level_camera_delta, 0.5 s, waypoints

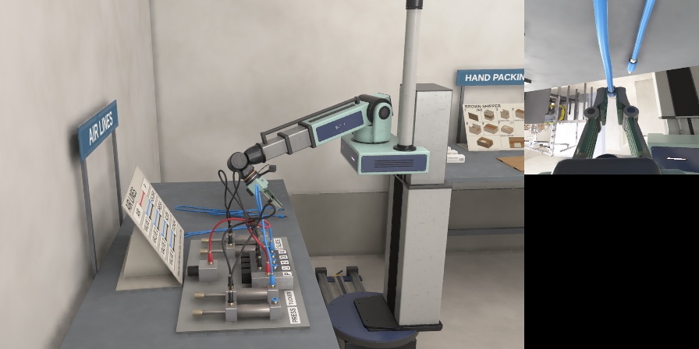R 51 709 1972, 67 73 -16, 23 0 97, 11. Base. Camera 1591, 0 28 96, 100 1 0

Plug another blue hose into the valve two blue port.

R489292513511485567489 B500500500
